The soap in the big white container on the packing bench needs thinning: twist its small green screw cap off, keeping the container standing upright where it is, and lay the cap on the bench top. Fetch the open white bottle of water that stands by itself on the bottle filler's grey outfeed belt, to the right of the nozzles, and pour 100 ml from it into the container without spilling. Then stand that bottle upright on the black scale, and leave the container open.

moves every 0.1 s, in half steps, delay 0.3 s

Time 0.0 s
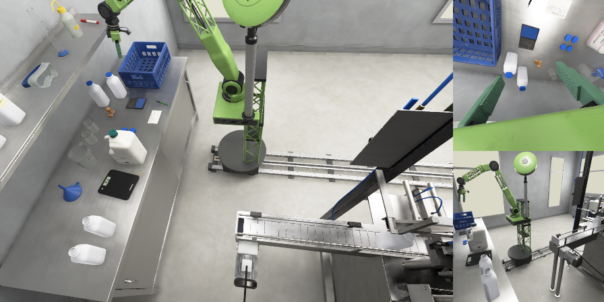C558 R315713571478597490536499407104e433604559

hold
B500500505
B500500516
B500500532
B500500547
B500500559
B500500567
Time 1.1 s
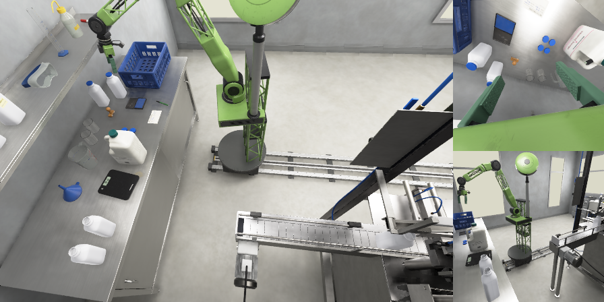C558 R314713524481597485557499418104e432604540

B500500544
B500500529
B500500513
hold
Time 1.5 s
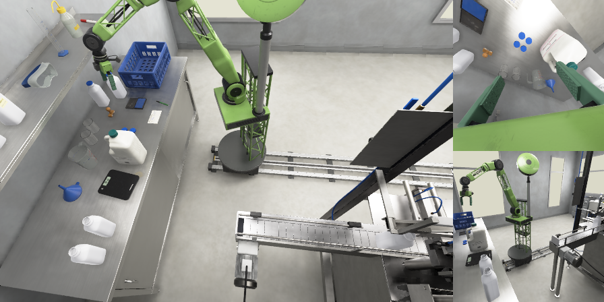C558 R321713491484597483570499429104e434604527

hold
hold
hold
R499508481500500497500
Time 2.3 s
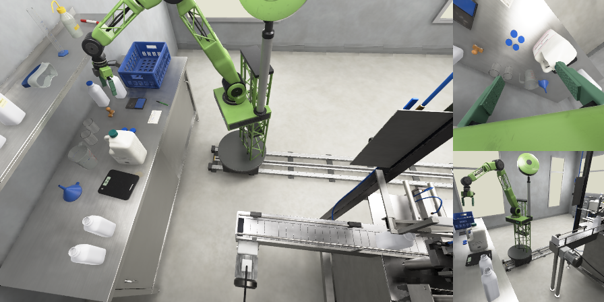C558 R322714483486598483572498430104e432606523

R502544404509502491500
R506544406509502491500
R509544407509502491500
R510546409510502493500
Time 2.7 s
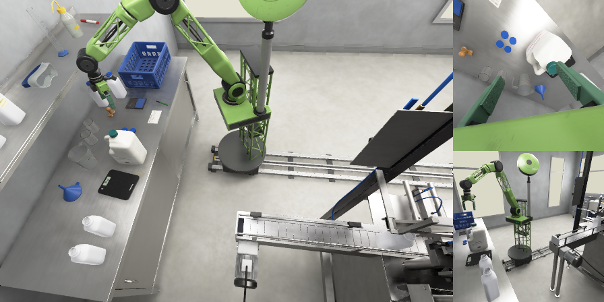C558 R321723464493599489571497429104e423612511

R514542411511502495500
R515536425509502496500
R510528446508502497500
R507514473
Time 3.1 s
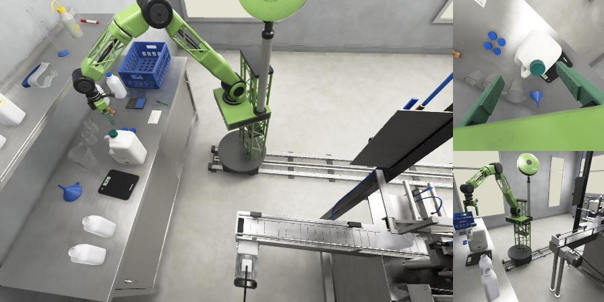C558 R324732444498600497569499428104e416619497

hold
hold
hold
R494508502
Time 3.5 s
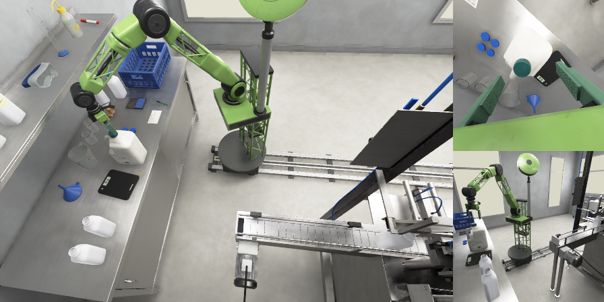C558 R325736436500600501569501427104e414622491

R489518505
R481534508
R477546509500500500468
R481556508
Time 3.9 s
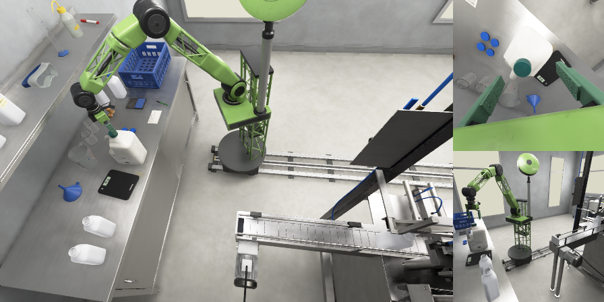C558 R324738437500600500569500427104e412623491

R489558505500500500460
R498542501
R500528500
hold
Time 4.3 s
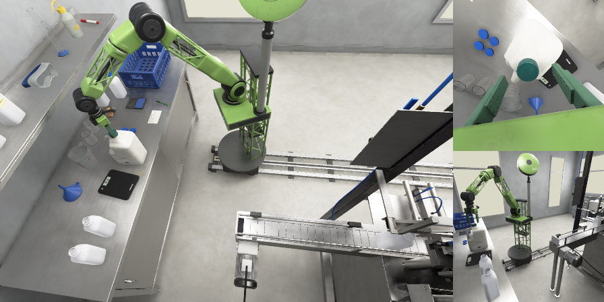C558 R320749439500600500569500427074e406627489

R500504500
hold
R500500500500500500460
R500500500500500500460
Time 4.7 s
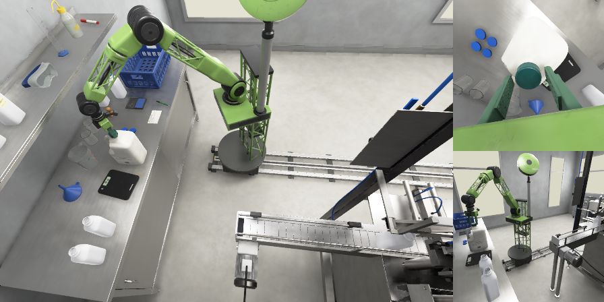C558 R320753439500600500569500427060e405628488

R500500500500500500460
R500500500500500500460
R500500500500500500490
R500498500500500500490
R500504500500500500490
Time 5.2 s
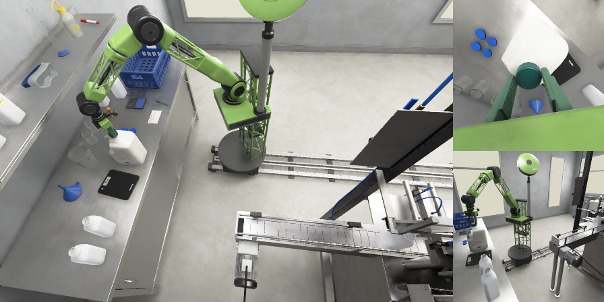C558 R320753439500600500569500427047e405628488

R500514500
R500524500
R500532500
R500538500
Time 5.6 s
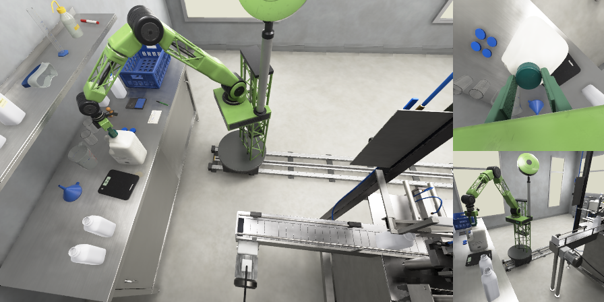C558 R320753439500600500569500427046e405628488

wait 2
R500544500
R500548500
R500548500500498500500
R500548500502496499500
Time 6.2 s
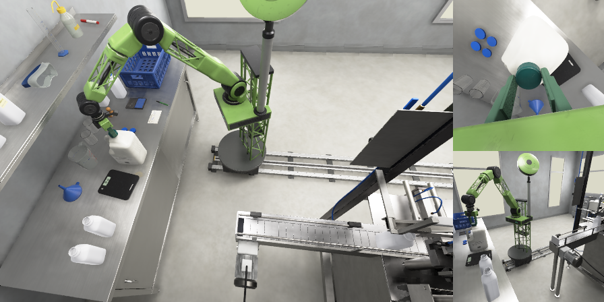C558 R320753439499600500569500427046e405629488

R500548500500490497500
R500548500500484497500
R500548500502480499500
R502548499502476499500
R502548499502472499500
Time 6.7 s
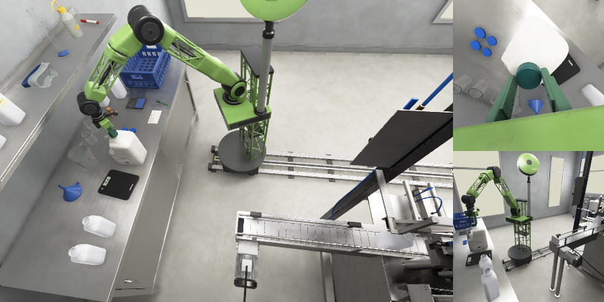C558 R320753439499600499571500429046e405629488

R500548500502468499500
R500548500502462499500
R500548500502458499500
R502548499502452499500
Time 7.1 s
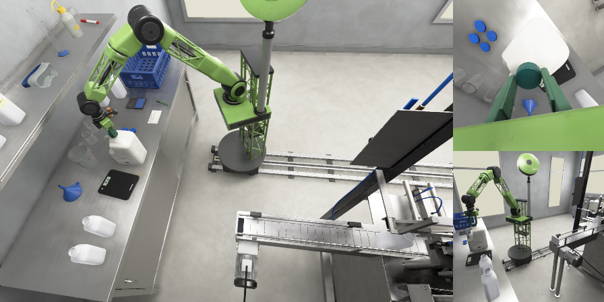C558 R320753439499600499580500440046e405629488

R502548499502450499500
R502548499502466499500
hold
hold
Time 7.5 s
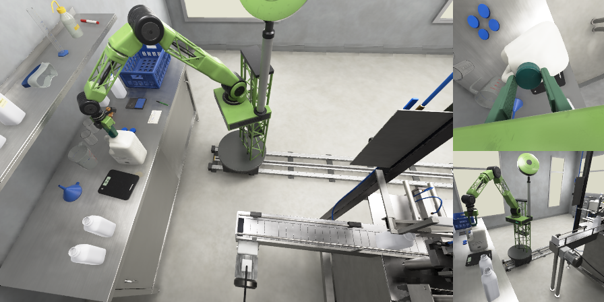C558 R320753439499600499594501467046e405628488

R502548499502464499500
R502546499502430499500
R502544499502418499500
R502540499502416499500
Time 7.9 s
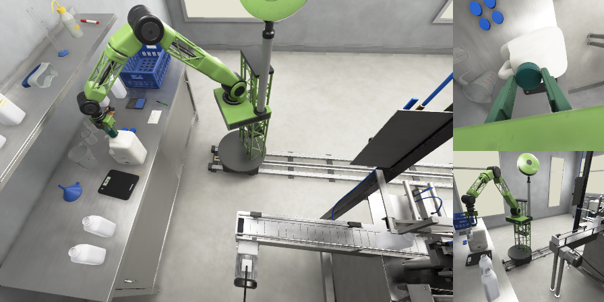C558 R320753439499600499598501479046e405628488

R502538499502416499500
R503536500502416499500
R503532500503416500500
R503530500503416500500
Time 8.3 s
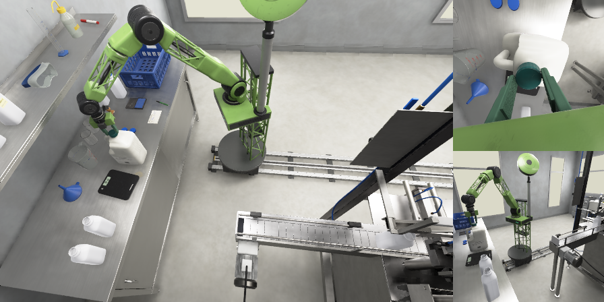C558 R320753439500600499593501538046e405629488

R503530500502416499500
R503528500502416499500
R503528500502416499500
R503528500502416499500
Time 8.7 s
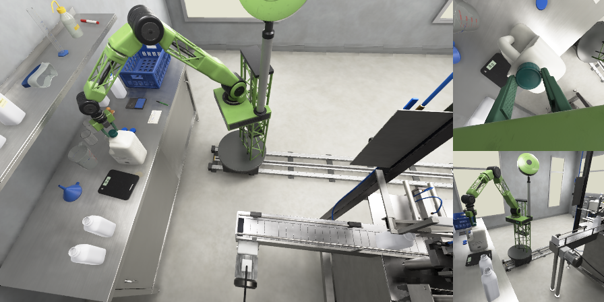C558 R320753439500600499554501584046e405629488

R503526500503416500500
R503526500502416499500
R503526500502416499500
R503526500501416502500
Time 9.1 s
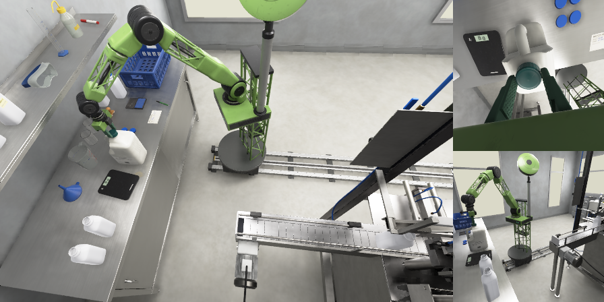C558 R320753439500600499496501600046e405629488

R503526500500416500500
R503526500502416499500
R501526502503416500500
R501526502500416500500
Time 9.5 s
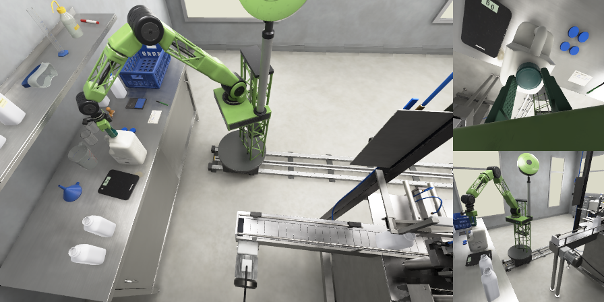C558 R320753439500600499439500579046e405628488

R501524502502416499500
R501524502501416502500
R501522502501416502500
R501520502501416502500
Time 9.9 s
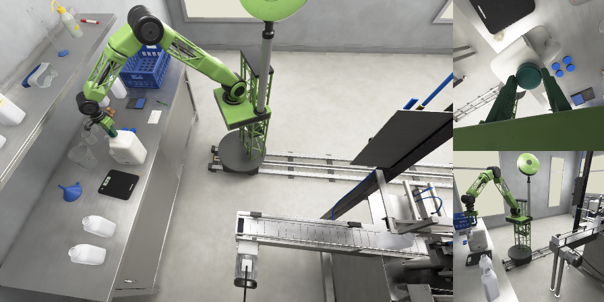C558 R320752439500600499405500530046e405629488

R501518502501416502500
R501514502500416500500
R501510502500416500500
R501508502501416502500
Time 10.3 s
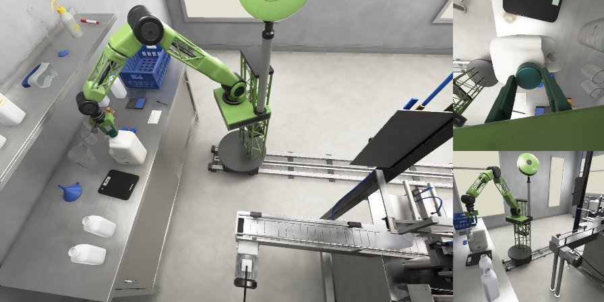C558 R320752439500600500405500469046e405628488

R501504502500416500500
R500502500500416500500
R500498500500416500500
R500494500500418500500
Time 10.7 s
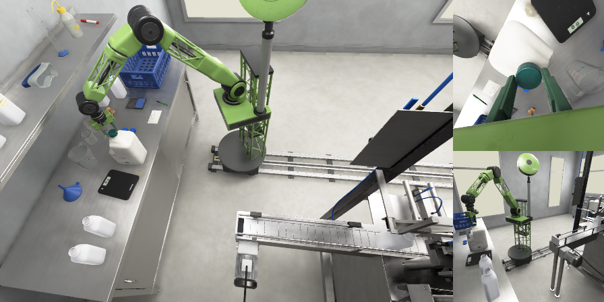C558 R320752439500600500440500420046e405628488

R500494500500440500500
R500498500500472500500
R500502500
hold
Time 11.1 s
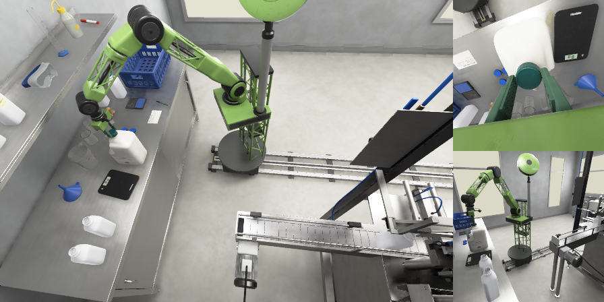C558 R320751439500600500496500400046e405628489

hold
hold
R500488500500506500500
R500472500500512500500
R502452506500524500500
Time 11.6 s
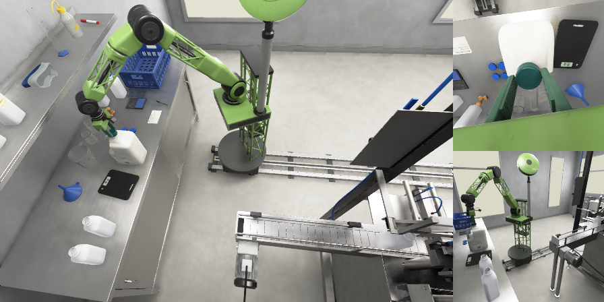C558 R320751439500600500503500400046e405628489

R503444515500536500500
R509460543500550500500
R514486571500560500500
R518502593500566500500
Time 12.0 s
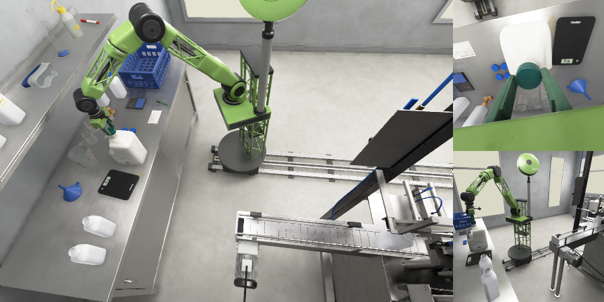C558 R320744440500600500489500401046e409625491

R520506599500570500500
R520512596500572500500
R519522588502572499500
R516540573502572499500
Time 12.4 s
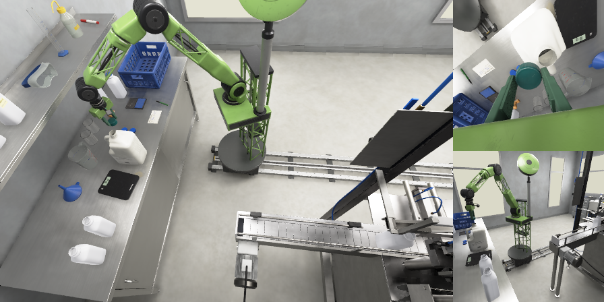C558 R324741455500600500447500415046e414618502

R511556559502572499500
R508578541500570500500
R505596524500568500500
R503606510500566500500
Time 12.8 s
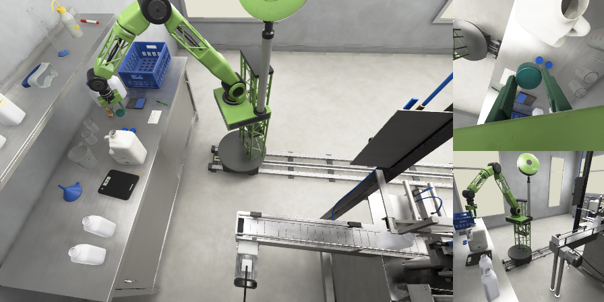C558 R328747473500600500410500455046e414617509

R501610502502564499500
R500610500500562500500
R499610498501560502500
R500608500500562500500
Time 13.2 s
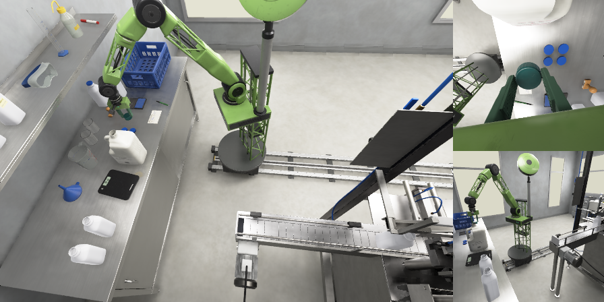C558 R329768478500600500400500505046e403624506

R502608499500562500500
R500604500500558500500
R500596500500552500500
R500576500500542500500
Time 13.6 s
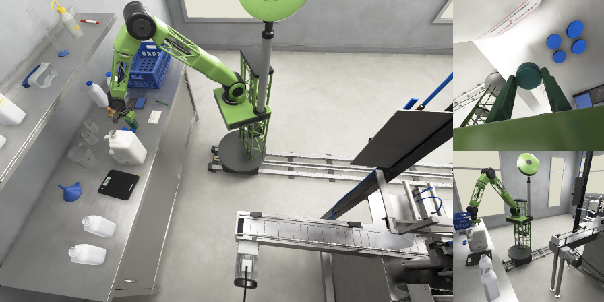C558 R329792478500600500413500549046e389636501

R500558500500532500500
R500542500501518502500
R500536500501508502500
R502528499498504501500
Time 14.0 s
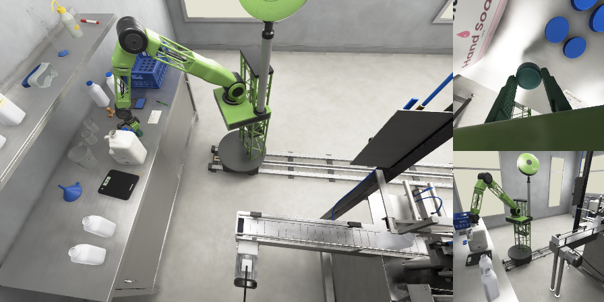C558 R329811478501600500435500576046e379646497

R501524502500502500524
R501514502500500500500
hold
R500500500
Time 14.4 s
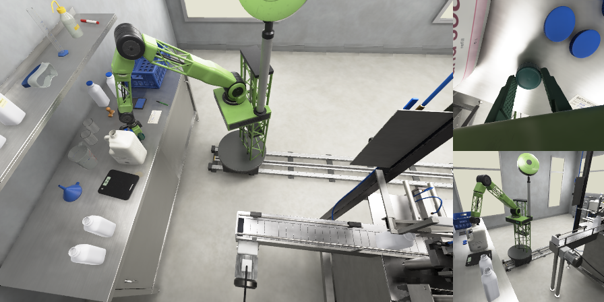C558 R329818477500600500441500581046e375651495

hold
hold
hold
R500482500
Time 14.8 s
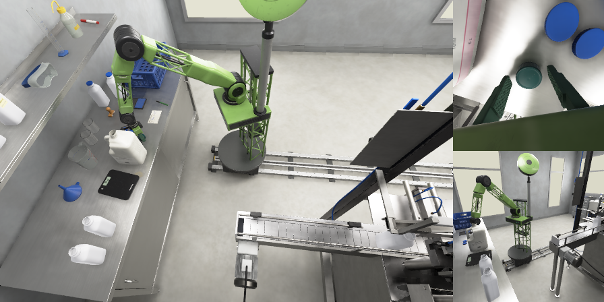C558 R329819478500600500441500580070e375651495

R500462500
R500440500
R502430499498500504500
R505426496493504515500
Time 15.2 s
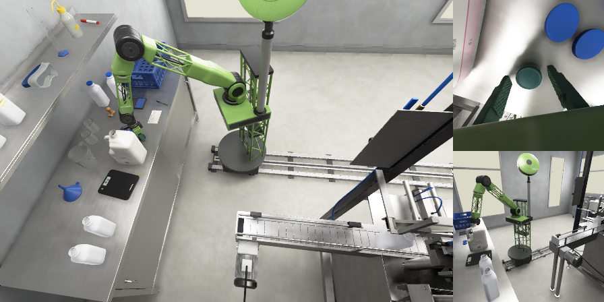C558 R329817478500600500441500580070e377648496

R509428496489508525500
R513430493487510529500
R515428494487510529500
R518424497485508531500
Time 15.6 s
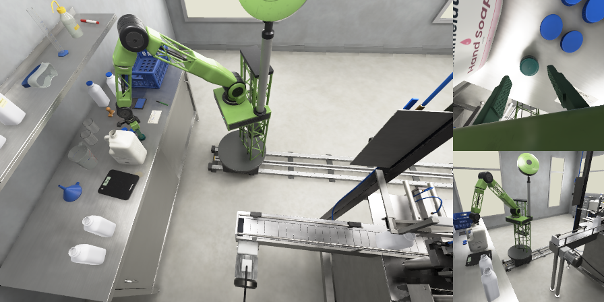C558 R330802477492600497442498582070e389636500

R520422498482508530500
R524422500482508530500
R527420500484508529511
R531418502481508528500
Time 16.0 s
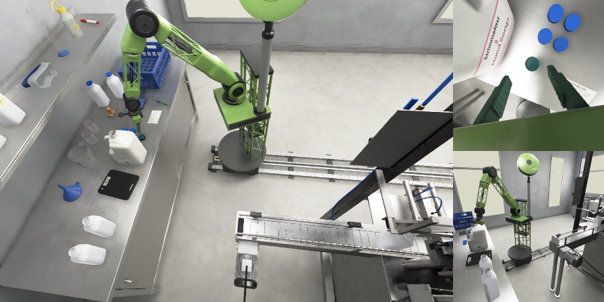C558 R333786476470595488449495586070e405623505

R532416504481508528522
R538416505481508528500
R539418506480506527512
R532436507485504521500
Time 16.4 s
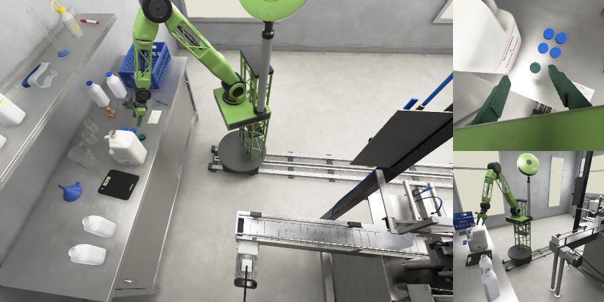C558 R339768476449583479456496589086e423612511

R521458505489504513500
R510482500495502506500
hold
hold
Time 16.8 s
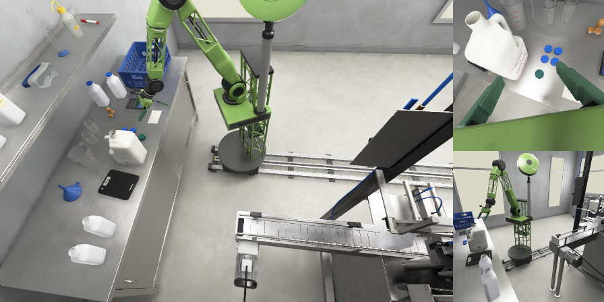C558 R347753478434570472460499592104e437605516

hold
hold
B500500503
B500500510
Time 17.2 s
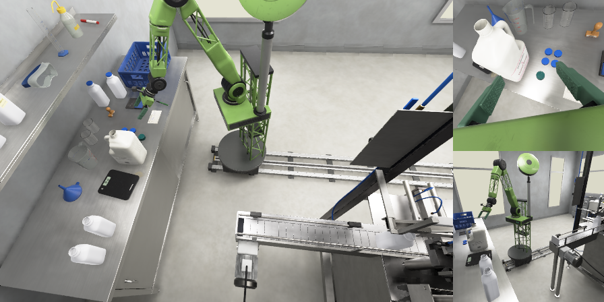C558 R347751478433568471461500592104e437605516

B500500518
B500500525
B500500532
B500500538
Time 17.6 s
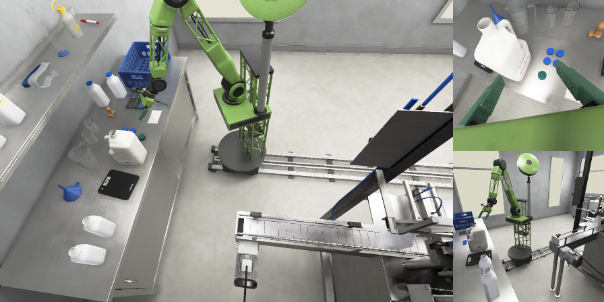C558 R349751473434568469458500591104e438605514

B500500545
B500500551
B500500557
B500500562
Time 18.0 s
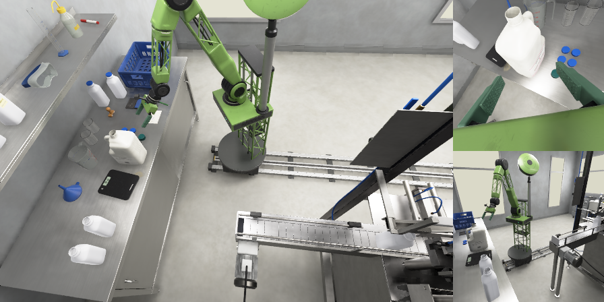C558 R358751456438568462448500586104e442605506

B500500567
B500500571
B500500575
B500500578
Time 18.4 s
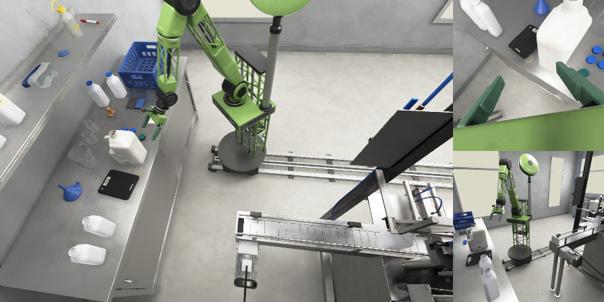C558 R378751429445568452434500575104e451605494

B500500581
B500500583
B500500584
B500500584
